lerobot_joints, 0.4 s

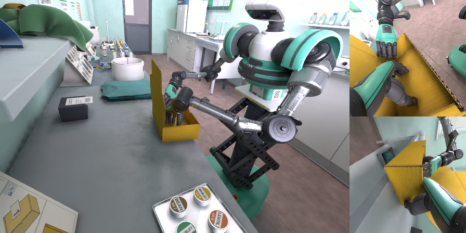R joints 13 39 -21 115 56 -47 -77, 512 -132 810, 70 1 -71, 3 100 4, 4, tips 12 40 122, 21 59 125, 4 59 124, -12 60 121, -28 60 109. L joints 45 22 -40 88 69 -81 -55, 487 28 797, 3 -1 -100, 5 100 0, 77, tips 14 -2 125, 21 -93 126, 4 -94 125, -12 -94 122, -28 -93 108. Torso joints 225. Base. Camera 733 662 1244, -31 -81 -50, -95 32 7
{"right_j1.pos": 13.4, "right_j2.pos": 38.7, "right_j3.pos": -20.9, "right_j4.pos": 114.9, "right_j5.pos": 56.1, "right_j6.pos": -46.6, "right_j7.pos": -76.8, "right_grip.pos": 4, "right_thumb_x.pos": 12.0, "right_thumb_y.pos": 39.9, "right_thumb_z.pos": 121.8, "right_index_x.pos": 21.2, "right_index_y.pos": 58.8, "right_index_z.pos": 124.6, "right_middle_x.pos": 4.3, "right_middle_y.pos": 59.5, "right_middle_z.pos": 124.5, "right_ring_x.pos": -12.1, "right_ring_y.pos": 59.9, "right_ring_z.pos": 121.4, "right_little_x.pos": -27.9, "right_little_y.pos": 60.5, "right_little_z.pos": 109.3, "left_j1.pos": 45.4, "left_j2.pos": 22.0, "left_j3.pos": -40.2, "left_j4.pos": 88.1, "left_j5.pos": 69.3, "left_j6.pos": -81.3, "left_j7.pos": -55.0, "left_grip.pos": 80, "left_thumb_x.pos": 13.5, "left_thumb_y.pos": -1.9, "left_thumb_z.pos": 124.7, "left_index_x.pos": 20.5, "left_index_y.pos": -92.6, "left_index_z.pos": 125.8, "left_middle_x.pos": 4.1, "left_middle_y.pos": -94.5, "left_middle_z.pos": 124.8, "left_ring_x.pos": -12.2, "left_ring_y.pos": -93.9, "left_ring_z.pos": 122.1, "left_little_x.pos": -27.7, "left_little_y.pos": -93.3, "left_little_z.pos": 107.7, "t1.pos": 224.6, "forward.pos": 0.0, "left.pos": 0.0, "turn_left.pos": 0.0}

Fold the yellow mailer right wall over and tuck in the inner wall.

{"right_j1.pos": 13.7, "right_j2.pos": 38.2, "right_j3.pos": -21.8, "right_j4.pos": 112.6, "right_j5.pos": 56.3, "right_j6.pos": -46.0, "right_j7.pos": -78.4, "right_grip.pos": 0, "right_thumb_x.pos": 17.1, "right_thumb_y.pos": 55.0, "right_thumb_z.pos": 116.1, "right_index_x.pos": 20.8, "right_index_y.pos": 49.9, "right_index_z.pos": 121.5, "right_middle_x.pos": 4.6, "right_middle_y.pos": 54.6, "right_middle_z.pos": 122.7, "right_ring_x.pos": -12.0, "right_ring_y.pos": 57.2, "right_ring_z.pos": 120.5, "right_little_x.pos": -26.9, "right_little_y.pos": 58.7, "right_little_z.pos": 108.7, "left_j1.pos": 45.1, "left_j2.pos": 21.6, "left_j3.pos": -40.7, "left_j4.pos": 86.1, "left_j5.pos": 69.1, "left_j6.pos": -80.7, "left_j7.pos": -56.2, "left_grip.pos": 78, "left_thumb_x.pos": 14.6, "left_thumb_y.pos": -3.1, "left_thumb_z.pos": 125.2, "left_index_x.pos": 20.6, "left_index_y.pos": -91.2, "left_index_z.pos": 125.9, "left_middle_x.pos": 4.1, "left_middle_y.pos": -94.4, "left_middle_z.pos": 125.1, "left_ring_x.pos": -12.2, "left_ring_y.pos": -94.1, "left_ring_z.pos": 122.0, "left_little_x.pos": -27.1, "left_little_y.pos": -94.2, "left_little_z.pos": 107.2, "t1.pos": 223.2, "forward.pos": 0.0, "left.pos": 0.1, "turn_left.pos": 0.0}
